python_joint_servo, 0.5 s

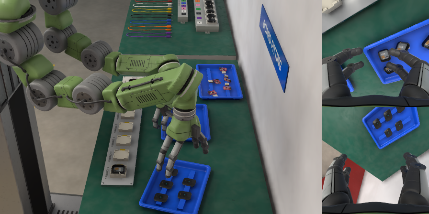R joints 20 33 57 29 105 165 36, 596 -383 1052, 0 0 -100, 65 76 0, 126, tips 18 -74 147, 18 74 147, -18 74 147, -18 -74 147. L joints -20 -5 69 38 134 129 44, 505 35 863, -2 -1 -100, 35 94 -1, 55, tips 18 36 136, 18 -35 135, -18 -35 136, -18 35 135. Torso joints 712. Base. Camera 653 -1370 1883, -10 83 -55, 99 12 0
right.servo_j([0.345, 0.569, 0.994, 0.506, 1.829, 2.879, 0.622])
right.gripper.move(0.126)
right.move_thumb(0.018, -0.074, 0.147)
right.move_index(0.018, 0.074, 0.147)
right.move_middle(-0.018, 0.074, 0.147)
right.move_ring(-0.018, -0.074, 0.147)
left.servo_j([-0.358, -0.090, 1.201, 0.668, 2.343, 2.256, 0.759])
left.gripper.move(0.055)
left.move_thumb(0.018, 0.036, 0.136)
left.move_index(0.018, -0.035, 0.135)
left.move_middle(-0.018, -0.035, 0.136)
left.move_ring(-0.018, 0.035, 0.135)
torso.move(0.712)
base.move(0.000, 0.000, 0.000)

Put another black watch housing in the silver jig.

right.servo_j([0.345, 0.567, 0.998, 0.505, 1.828, 2.880, 0.621])
left.servo_j([-0.195, 0.024, 1.096, 0.608, 2.411, 2.130, 0.551])
left.move_index(0.018, -0.035, 0.136)
